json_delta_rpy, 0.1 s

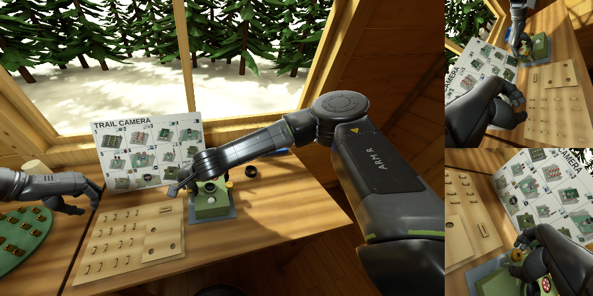R 439 22 83, -1 -1 -100, 83 56 -1, 34, tips 15 22 124, 24 72 125, 6 71 125, -10 41 65, -22 40 58. L 379 289 171, 0 0 -100, -51 86 1, 13, tips 15 -33 125, 24 -61 126, 7 -61 126, -10 -41 66, -22 -39 59. Base. Camera 97 -17 563, 74 -17 -65, -22 -98 1

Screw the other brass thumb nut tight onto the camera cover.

{"right": {"position": {"x": -0.3, "y": 0.3, "z": -0.3}, "rotation": {"roll": 0.0, "pitch": 0.2, "yaw": 7.1}}}
